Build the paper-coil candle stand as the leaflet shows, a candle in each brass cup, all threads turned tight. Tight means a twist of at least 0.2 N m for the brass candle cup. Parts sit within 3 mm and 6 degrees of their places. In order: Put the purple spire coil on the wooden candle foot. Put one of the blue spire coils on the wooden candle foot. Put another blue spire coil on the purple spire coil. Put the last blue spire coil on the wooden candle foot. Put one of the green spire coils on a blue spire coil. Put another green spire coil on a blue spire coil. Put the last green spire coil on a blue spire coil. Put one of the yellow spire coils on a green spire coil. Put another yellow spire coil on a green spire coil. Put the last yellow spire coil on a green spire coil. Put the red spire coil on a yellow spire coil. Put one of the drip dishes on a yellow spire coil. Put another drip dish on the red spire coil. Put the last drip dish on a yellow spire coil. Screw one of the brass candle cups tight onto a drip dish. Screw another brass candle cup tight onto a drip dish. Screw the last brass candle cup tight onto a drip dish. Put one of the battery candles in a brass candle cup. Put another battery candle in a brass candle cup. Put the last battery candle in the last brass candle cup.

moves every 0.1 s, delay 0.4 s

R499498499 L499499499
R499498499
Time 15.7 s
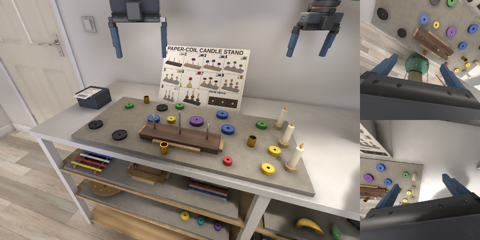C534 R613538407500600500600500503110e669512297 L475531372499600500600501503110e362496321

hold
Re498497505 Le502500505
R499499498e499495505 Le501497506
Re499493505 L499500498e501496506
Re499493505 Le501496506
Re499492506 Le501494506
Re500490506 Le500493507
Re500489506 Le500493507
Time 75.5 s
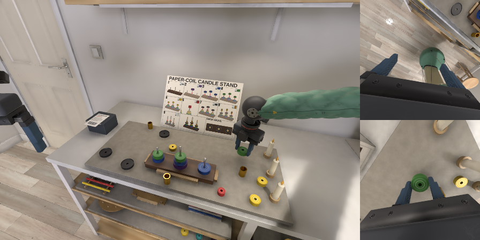C534 R567631384500600501567500426042e666535315 L407570323500600500600500503110e307544252

R456480479500492500500
R458481479500492500500
R461485480
R466491483e473492520
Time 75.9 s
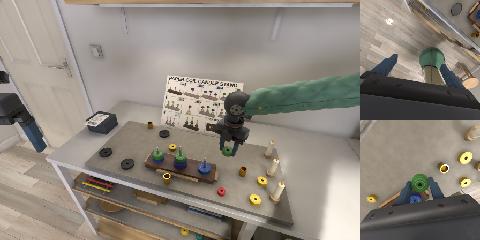C534 R547623375500600500576500435042e658529324 L407570323500600500600500503110e307544252

R482502490e482498514
R494509496e491505509
R501508499e497507505
Re498503503
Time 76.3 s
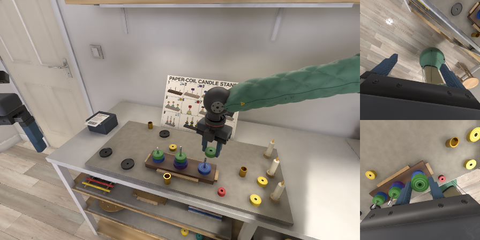C534 R531617368501600500582500442042e646523333 L407570323500600500600500503110e307544252

hold
hold
R501501499
R501503500
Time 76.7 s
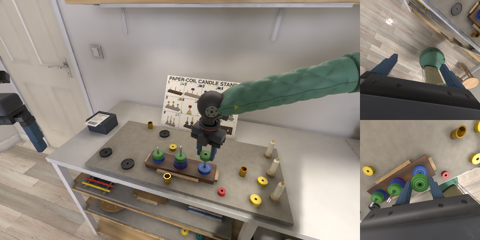C534 R526619365500600500581500442042e642523336 L407570323500600500600500503110e308544252

R502503500
R502502499
R501502499
R501502499
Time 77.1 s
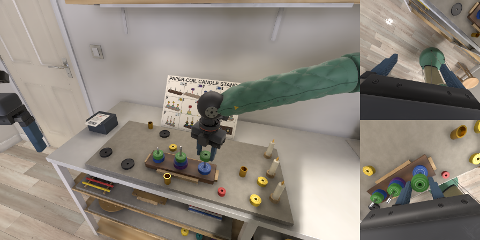C534 R526620365500600500581500442042e642523336 L407570323500600500600500503110e307544252

R501501499
hold
hold
hold
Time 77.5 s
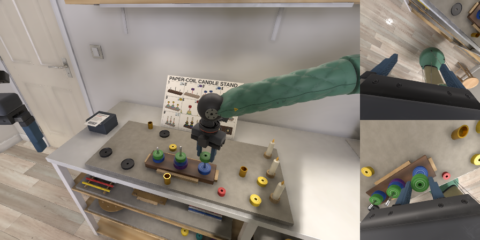C534 R526621366500600500581500442042e641524337 L407570323500600500600500503110e307544252

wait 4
R502508498
R502517498
R501521499
R500519500
R501515499e495508506
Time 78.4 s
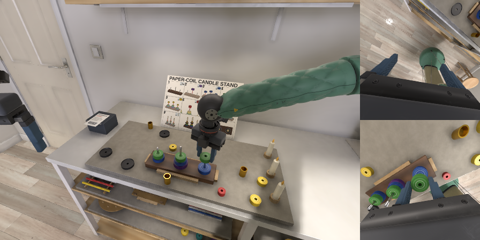C534 R526622366500600500581500442042e641524337 L407570323500600500600500503110e307544252

R501509499500500500516e495504505
R501503499
hold
hold
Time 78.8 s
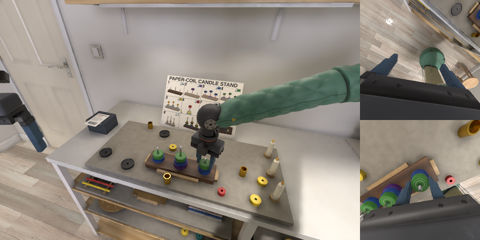C534 R526631365500600500582500442042e641529339 L407570323500600500600500503110e307544252

hold
hold
R501488499500497501500
R503475499500494501500
R511464497500493500500
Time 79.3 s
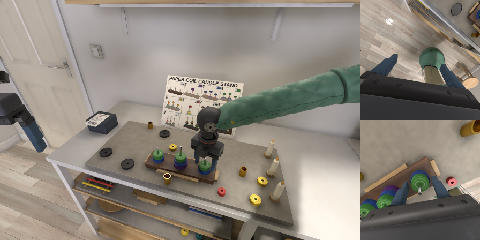C534 R526633365500600500582500442058e640530340 L407570323500600500600500503110e307544252

R521460495500493500493e520484479
R535472492500494500500e529491472
R546487490500494500500e538503466
R550502489500494500500e539512465
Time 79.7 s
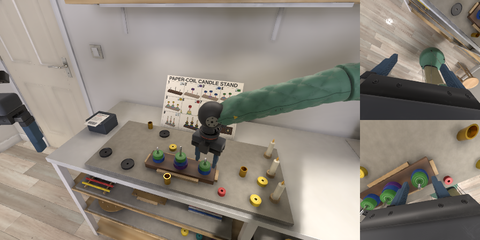C534 R527626365500600500585500447058e642528338 L407570323500600500600500503110e307544251

R549510490500494500500
R549515490500493499500
R548518490500493499500
R547519489500494500500e528521464
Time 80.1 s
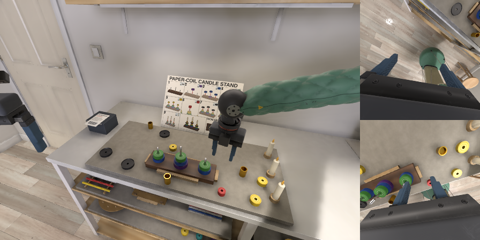C534 R541616362500600500589500454051e656525324 L407570323500600500600500503110e308544252

R547520489500494500500
R542520491e525529465
R534519493e519529472
R521518496
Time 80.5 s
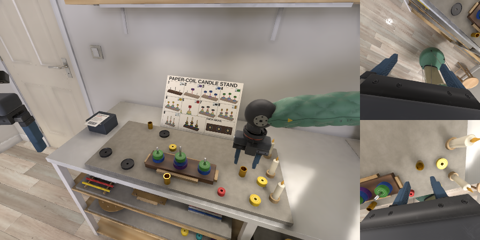C534 R564624358500600500594500465051e672533307 L407570323500600500600500503110e307544252

R508514498
R501507499
R499502499
hold
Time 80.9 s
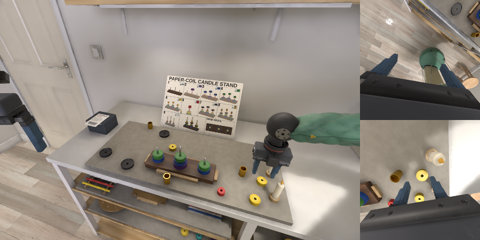C534 R580633355499600500595501469051e683545291 L406570323500600500600500503110e306544252

hold
hold
hold
hold
